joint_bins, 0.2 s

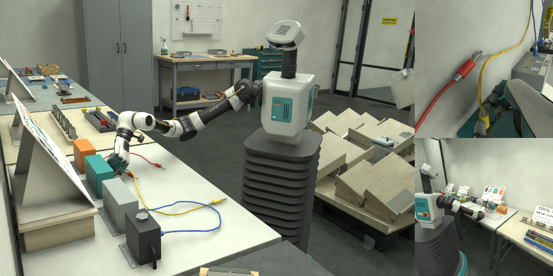R joints 33 49 85 56 -71 -87, 581 -544 34, 52 -51 -69, 44 85 -30, 3, tips 21 33 106, 20 58 107, 7 45 63, -10 43 55, -22 42 51. Torso joints 263. Base. Camera 1589 324 612, -87 -39 -32, -42 91 3

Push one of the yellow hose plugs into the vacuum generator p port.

137 123 117 125 126 120 1 128 131 126 128 125 126 128 128 128 128 128 128 128 128 128 128 128 128 128
